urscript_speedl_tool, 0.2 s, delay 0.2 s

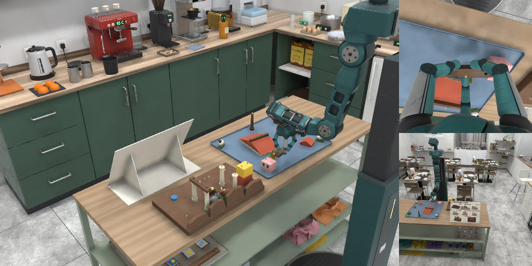R 374 1032 1642, -1 100 2, -93 -1 -36, 28, tips 0 -20 151, 17 10 151, -23 13 153. Base. Camera 1111, -2 49 87, 100 4 0

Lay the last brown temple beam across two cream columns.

speedl(in_tool([-0.074, 0.138, -0.116, -0.05, -0.11, -0.66]), a=5)
rq_move(233)
set_thumb([0.000, 0.000, 0.000])
set_index([0.000, 0.000, 0.000])
set_middle([0.000, 0.000, 0.000])
set_base([0.000, 0.000, 0.00])
